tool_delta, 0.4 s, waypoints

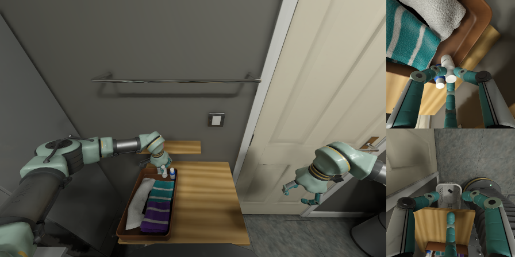R 423 524 282, 0 100 9, -51 8 -86, 51, tips 0 -34 147, 29 17 146, -29 17 147. L -172 600 467, 0 98 19, -86 -10 50, 18, tips 0 15 146, 15 -9 146, -16 -9 146. Base. Head 0 35. Camera 706, 0 58 82, 100 0 0

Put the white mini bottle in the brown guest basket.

R500500500500500500501t500500500i500500500m500500500 L500499505500500500485t500494497i497502498m506506496 B500500500 E499500
